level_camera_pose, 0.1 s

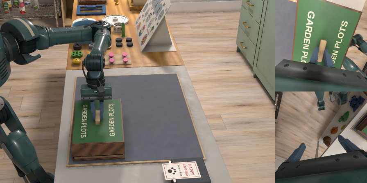R -463 710 960, 0 100 0, 64 0 77, 110. L -145 890 1269, 2 98 -17, -100 1 -8, 18. Base. Camera 993, 0 53 85, 100 0 0
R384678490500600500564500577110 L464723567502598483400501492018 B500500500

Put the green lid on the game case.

L464723567501598482400500492008
